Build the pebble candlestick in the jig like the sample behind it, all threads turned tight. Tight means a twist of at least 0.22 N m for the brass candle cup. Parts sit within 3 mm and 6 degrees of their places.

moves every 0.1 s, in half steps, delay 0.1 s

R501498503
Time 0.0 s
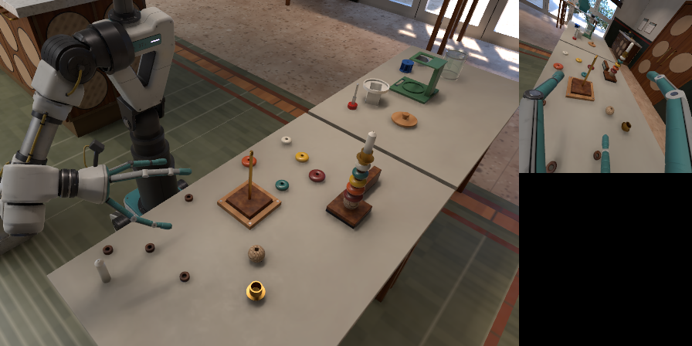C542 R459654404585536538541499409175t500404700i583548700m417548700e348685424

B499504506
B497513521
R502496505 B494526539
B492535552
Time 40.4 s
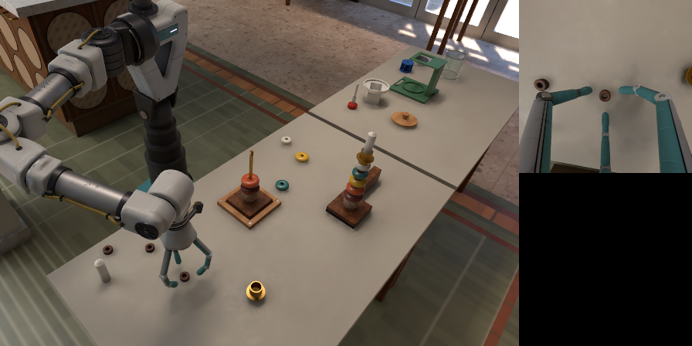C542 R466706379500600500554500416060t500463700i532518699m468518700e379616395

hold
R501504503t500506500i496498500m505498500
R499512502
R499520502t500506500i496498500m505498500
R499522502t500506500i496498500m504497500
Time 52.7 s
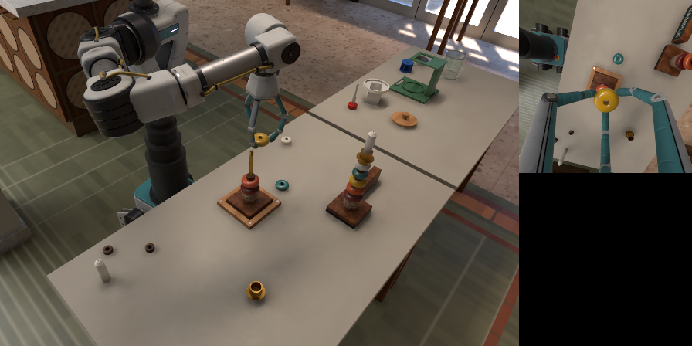C542 R509652451500600500561500421044t500474699i525515699m474515699e440596401

R479512476
hold
hold
R500498504
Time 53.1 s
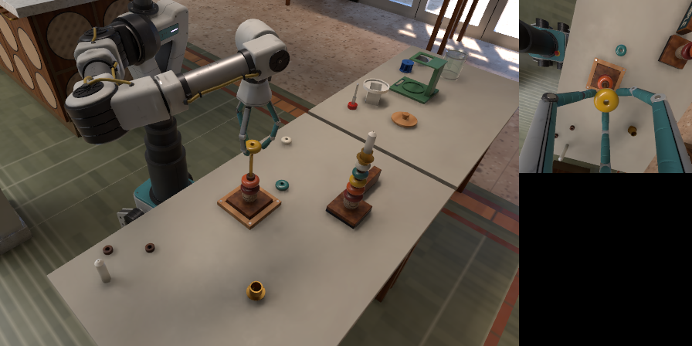C542 R506654446500600500561500421044t500474699i525515699m474515699e433598398

hold
hold
R499498506
R498500508
R498504508
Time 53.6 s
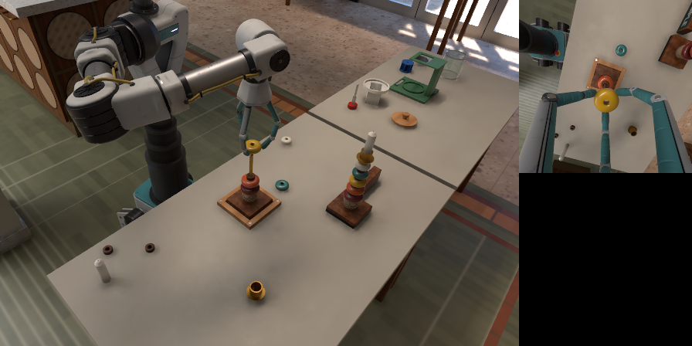C542 R506654446500600500561500421044t500474699i525515699m474515699e433598398

R499506506
R498510503
R498514503
R498526503e493512496
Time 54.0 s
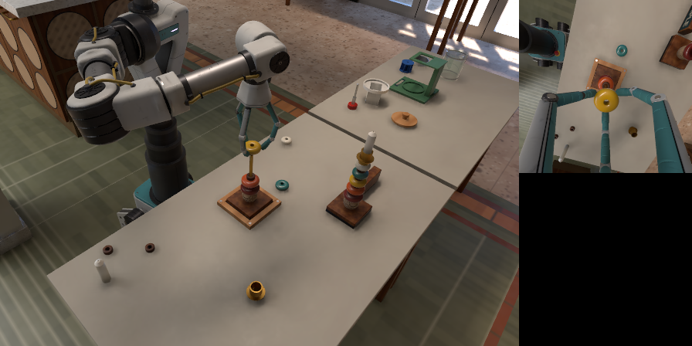C542 R505656447500600500561500421044t500474699i525515699m474515699e433598398

R501538503e491514495
R501558503
R499574502
R498586503t500509498i485493496m515493496
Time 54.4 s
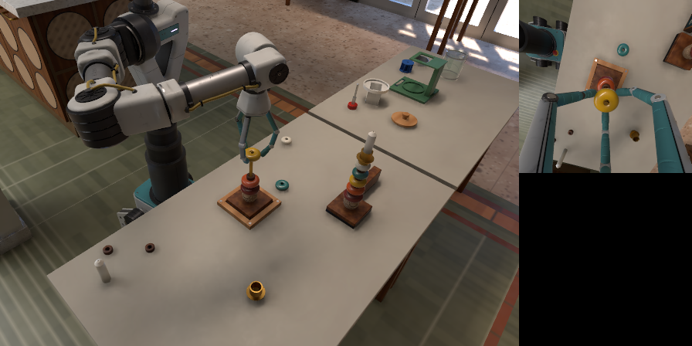C542 R505663447500600500561500421044t500474699i525515699m474515699e433600398

R499584502
R499566502
R499546502
R498524503
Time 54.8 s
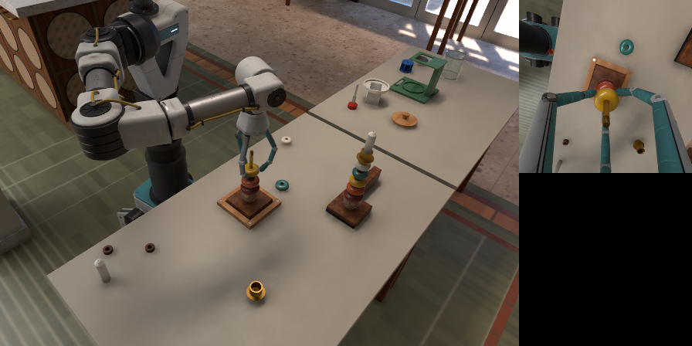C542 R505677447499600500561500421044t500474699i525515699m474515699e432607397

hold
R500500504
hold
hold
R501498503500496500500t500505499i492497498m508496498
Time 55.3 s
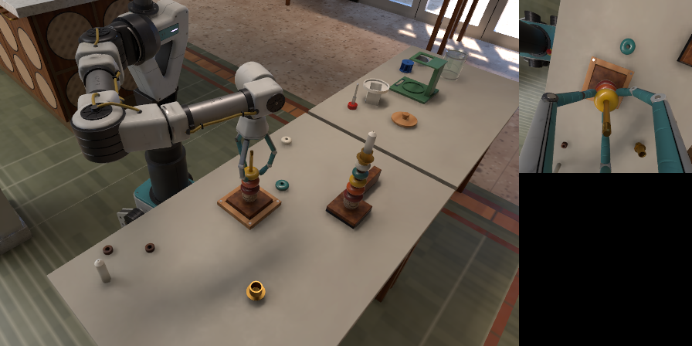C542 R505679447500600500561500421044t500474699i525515699m474515699e432609397

R501494503500494500500t500499500i500500501m501500500
R500476500i501500500m499500500
R495456492t500498500i501500500m499501500
R481448461t500498500i501501499m498501500
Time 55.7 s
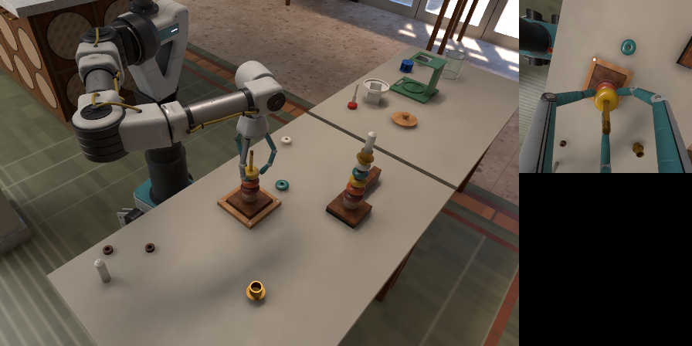C542 R505677447500600500563500422048t500472699i527516700m472516700e432609397

R464456427t500498500i502502500e430486481
R444480406t500494500i503502500m497502500e400494475
R429502401i503501500m499501500e383504477
R412524413
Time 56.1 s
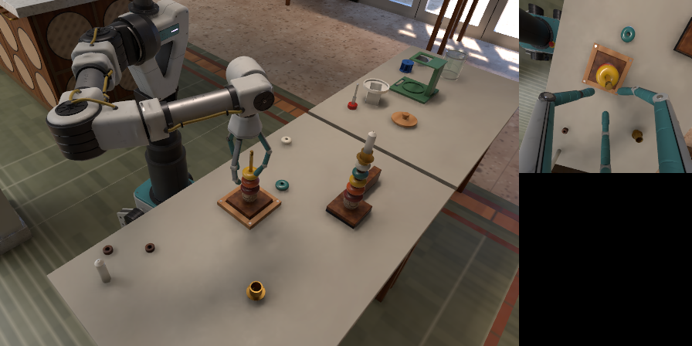C542 R499671435500600500563500422054t500467699i529517700m470517699e423606395

R401538427
R393548441
R392552447500502500500
R391552449
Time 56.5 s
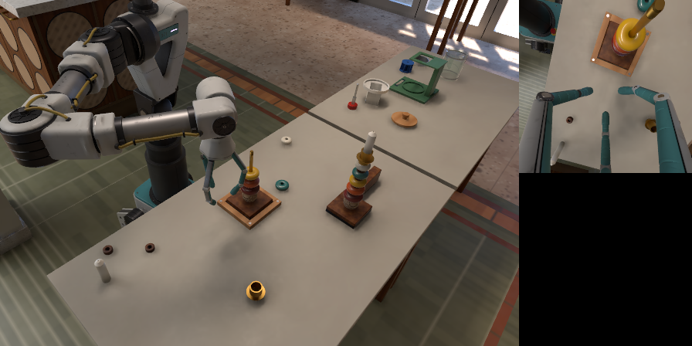C542 R483678422500600500563500422057t500465699i530518700m470518699e402609392

R390552450
R390552450
R390554450499502502500
R389554452
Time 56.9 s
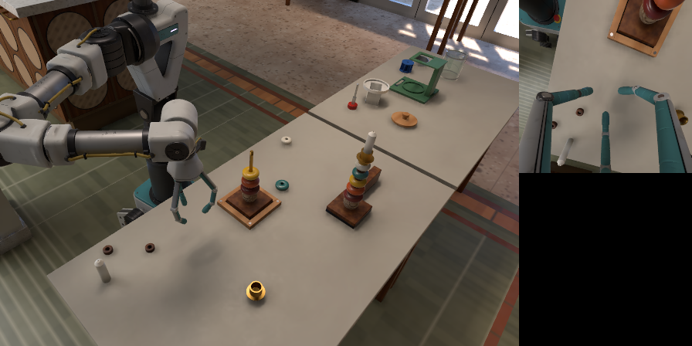C542 R464688413500600501562500422057t500465699i530518700m470518699e379612395

R392554451
R393554452
R401556455
R428558469
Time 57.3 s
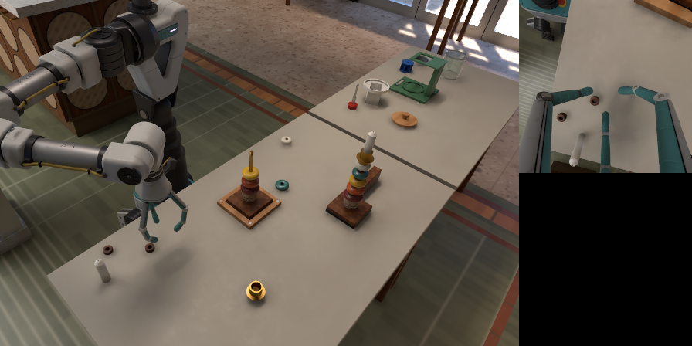C542 R446697404500600500562500421057t500465699i530518700m470518699e360613402

R458554484
R484538495
hold
hold
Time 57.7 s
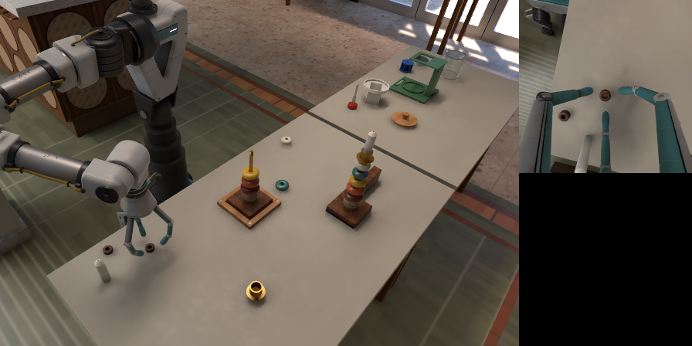C542 R438706401500600500562501421057t500465699i530518700m470518699e352612406

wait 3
R501496503
R502496501
hold
hold
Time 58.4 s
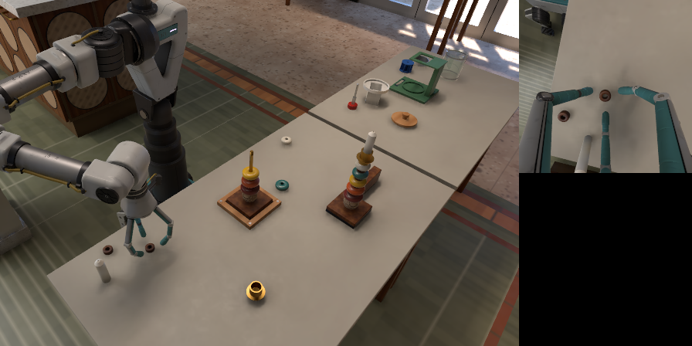C542 R438706401500600500562500421057t500465699i530518700m470518699e352613406

hold
R500506504t500502500i498498500m502498500
R500514504t500504500i496497500m504497500
R500522504t500504500
R499522502t500504500i495498500m504498500
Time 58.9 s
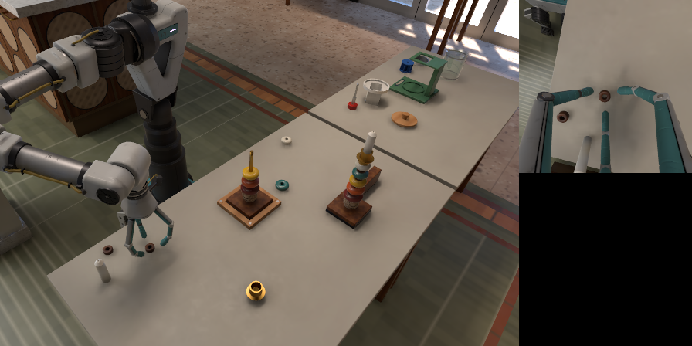C542 R438707401500600500562500421053t500467699i529516700m472516699e352613406

R499516502t500504500i495498500m504498500
R499508502t500504500i495498500m504498500
Rt500504500i496497500m504498500
Rt500504500i496497500m504498500
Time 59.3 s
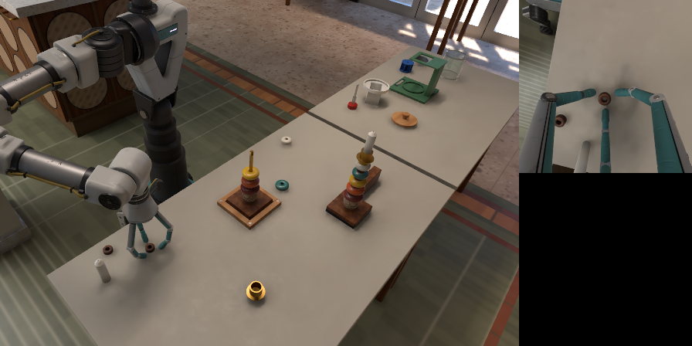C542 R438711400500600500562500421041t500473699i523513699m477513699e353613405

Rt500504500i496497500m504498500
Rt500504500i496498500m504498500
Rt500504500i496498500m504498500
Rt500504500i496498500m504498500
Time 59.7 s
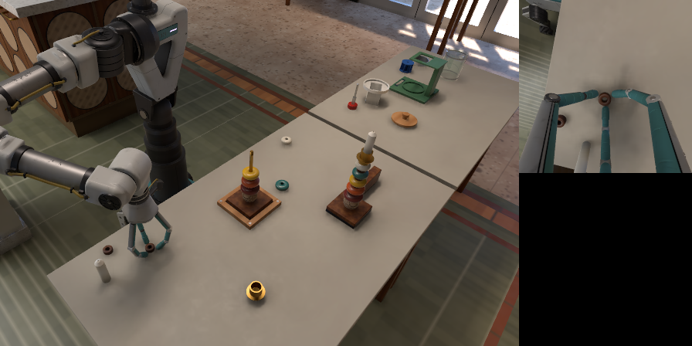C542 R438711400500600500562500421030t500478699i518510699m481511699e353613405

Rt500504500i496498500m504497500
Rt500504500i496498500m504497500
Rt500501500i499499500m501499500
R500494504t500504499i494496498m506497498
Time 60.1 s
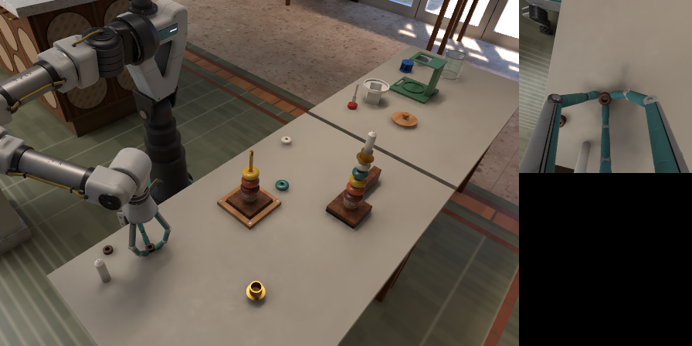C542 R438711400500600500562500421022t500481699i514508700m485509700e353613405

R501476505t500508497i489493495m511494495
R508454510t500511496i486492494m514492494
R531428523i488492495m512492495
R555414540m510491496
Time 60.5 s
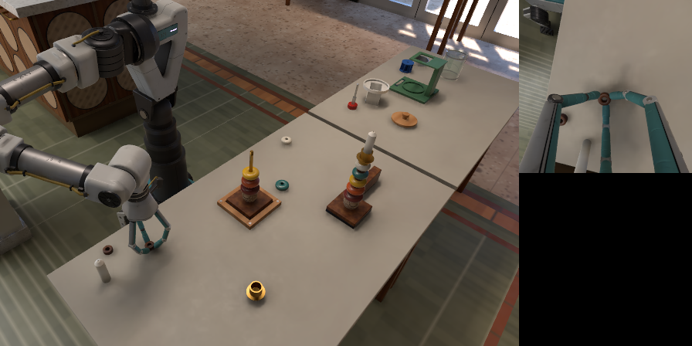C542 R439708401500600500562500421019t500482699i512508699m487509699e353613406

R579410554t500510497
R587410561500502500500
R592412564e595494459
R593412567
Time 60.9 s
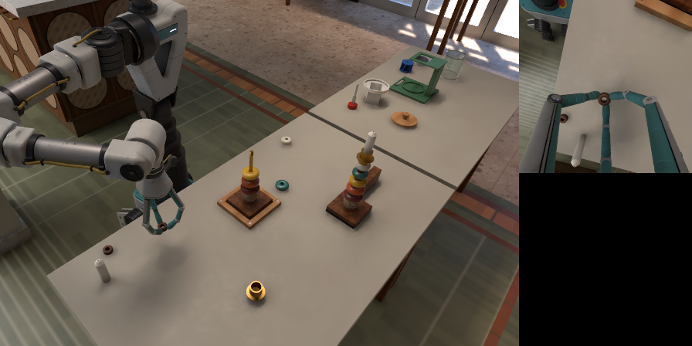C542 R450694408500600500562500421019t500482699i512508699m487509699e362613401

R593414567
R591414566i490492496m510490496
R591414566
R591414566
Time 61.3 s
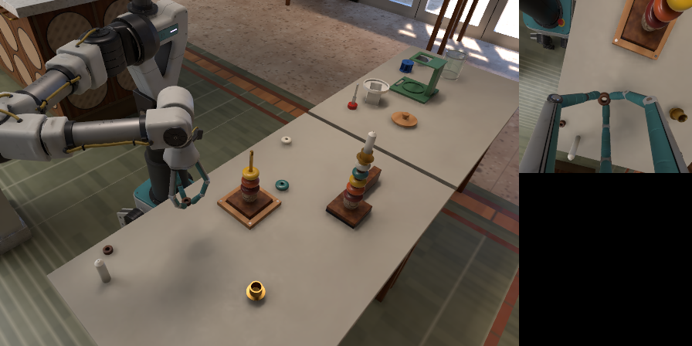C542 R466679419500600500561500421019t500482699i512508699m487509699e381611394

R594414565e622466491
R593414567e619458499
R593414567i491491496m510490496
R593418567
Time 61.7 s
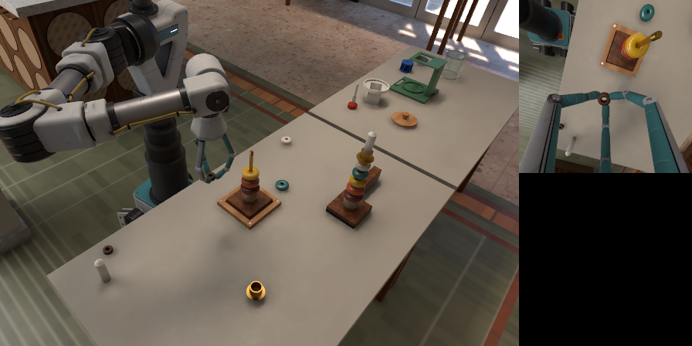C542 R481665430500600500561500421019t500482699i512507699m487508699e403605392

R596432569
R598450570
R581480560
R558502544
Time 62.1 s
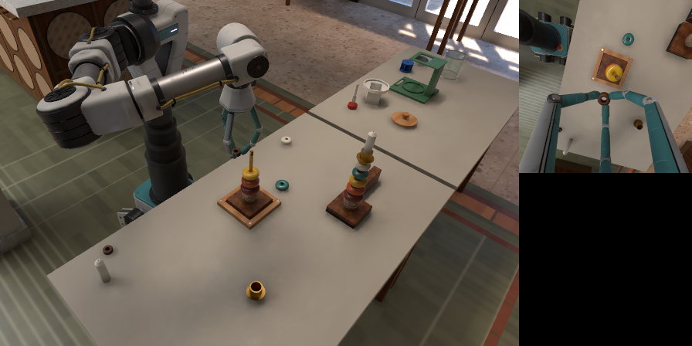C542 R498653441500600500561500421019t500481699i512507699m487508699e424598396

R530510525
Ri491491496m509490496
hold
hold
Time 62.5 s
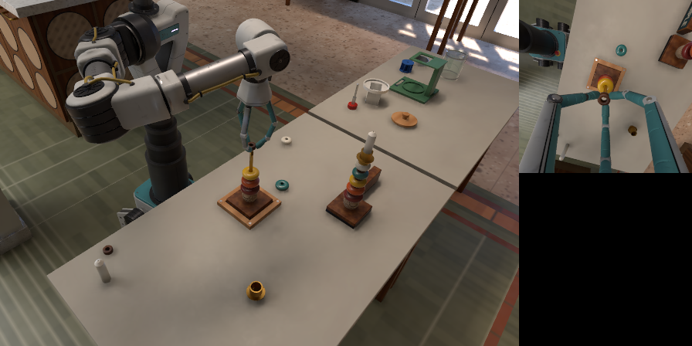C542 R506654446500600500561500421019t500481699i512507699m487508699e433598398

hold
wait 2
R498500503
hold
Ri492491496m508490496
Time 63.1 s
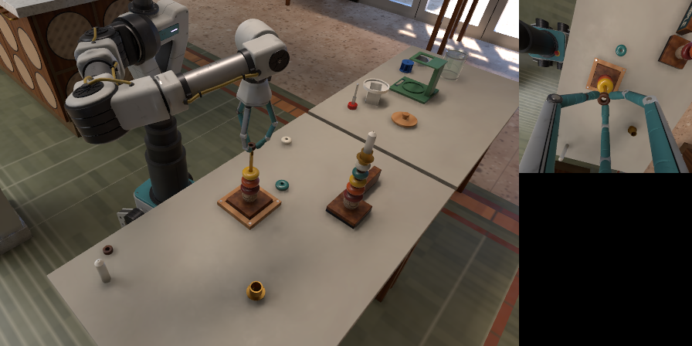C542 R505654446500600500561500421019t500481699i512507699m487507699e433598398

hold
hold
R502498501
R505498499
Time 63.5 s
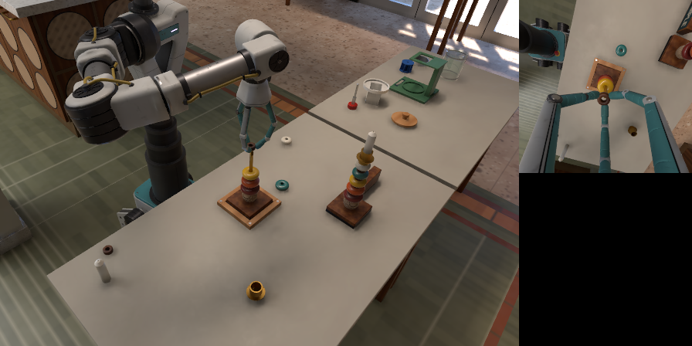C542 R505654446500600500561500421019t500481699i512506699m486507699e433598398

R505502499
R502506501
R499512502t500512496i493491497e492500498
R498516503e492502498
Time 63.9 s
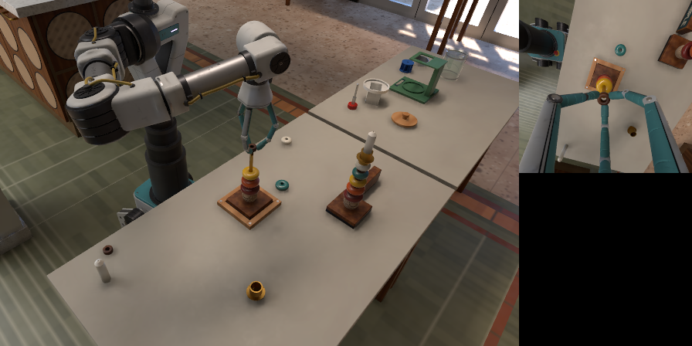C542 R506655446500600500561500421019t500481699i512506699m486507699e433598398

R501528503
R500546504
R499570502
R499584502
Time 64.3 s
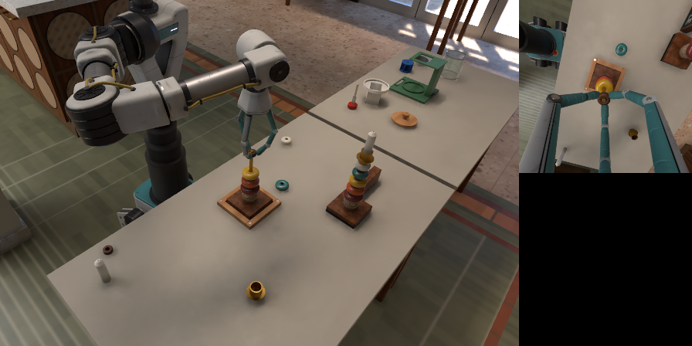C542 R506661446500600500561500421019t500481699i513506699m486506699e433600398

R499578502
R501560503
R500532504
R498514503
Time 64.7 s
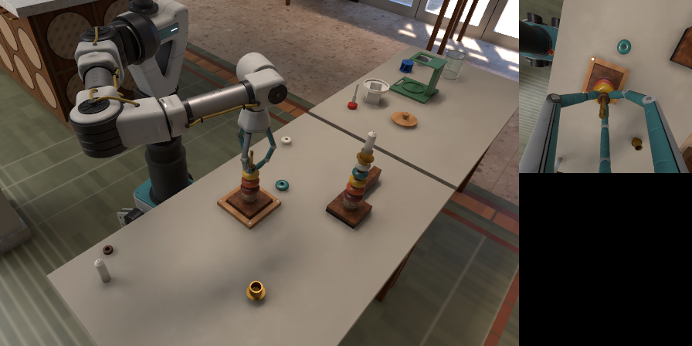C542 R506674446500600500561500421019t500481699i513506699m486507699e432606397

hold
hold
hold
R501498503500496500500t500509497i494494497m507493497
R501496503500494500500t500503499i498498499m502498499
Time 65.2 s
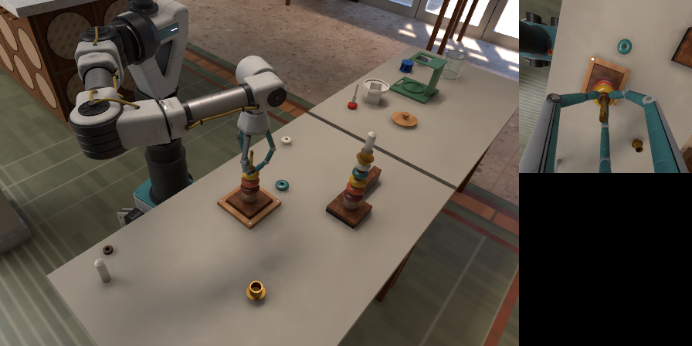C542 R506675446500600500561500421019t500481699i513506699m486507699e432607397

R501478505t500499500i501500500m499500500
R506458510500496500500t500499500i501501500m499501500
R527444528498492499500t500498500i502501500m498501500
R553450548498486499500t500498500i502501500m498501500
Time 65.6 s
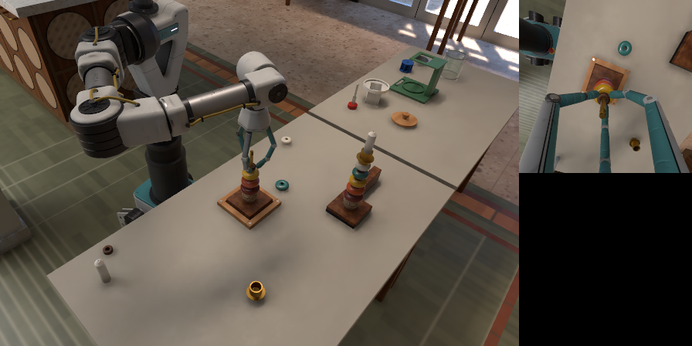C542 R507671446500600500563500423023t500479699i514506699m484508699e433606397

R571492561500482500500t500494500i506504500m495503499e582488535
R575538566500482500500t500489500i512508500m490507500e582514535
R570576563500482500500t500484501i516510501m486509501e578532537
R567590559500482500500t500483501i516510501m485509501
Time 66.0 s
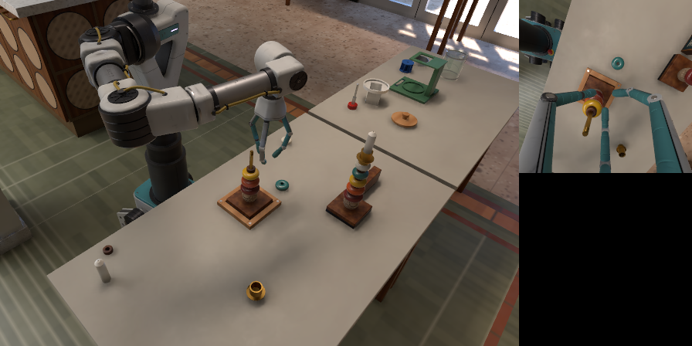C542 R518671456500600500571500429042t500470699i523512699m476513699e445603403

R563596554498482499500t500490500i511507500
R557600553499484497500t500497500m494504500
R544608543499486497500
R533608531501490498500
